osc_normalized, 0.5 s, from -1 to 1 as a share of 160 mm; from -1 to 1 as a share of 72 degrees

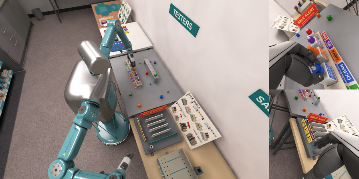R 280 -484 188, 0 0 -100, 50 86 0, 96, tips 15 -12 123, 21 106 124, 4 106 125. L 273 490 101, 1 0 -100, -52 85 0, 19, tips 15 -28 124, 24 -63 126, 6 -62 125. Base. Camera 355 -535 1114, -4 56 -83, 100 4 -2

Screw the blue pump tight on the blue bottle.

[0.000, 0.000, 0.000, 0.000, 0.000, 0.000, -1.00, 0.000, 0.000, 0.000, 0.000, 0.000, 0.000, 0.000, 0.000, 0.000, -0.008, 0.000, -0.004, 0.004, 0.003, -0.766, 0.91, 0.000, 0.000, 0.000, 0.000, 0.000, 0.000, 0.000, 0.000, 0.000, 0.000, 0.000, 0.000]
